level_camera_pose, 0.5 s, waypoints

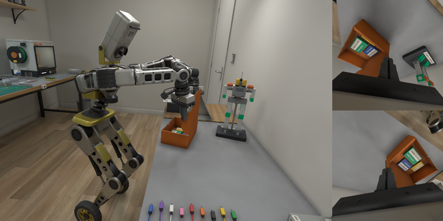R 103 312 819, 17 98 12, -59 0 81, 2. L 198 340 1093, 11 90 -41, 97 0 24, 2. Base. Camera 488, 2 33 95, 100 -6 0
R526578455517598512441500581002 L549585523511590459597500524002 B500500500

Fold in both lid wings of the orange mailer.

R524578462521598499506500600000 L541585518534591475559500580000
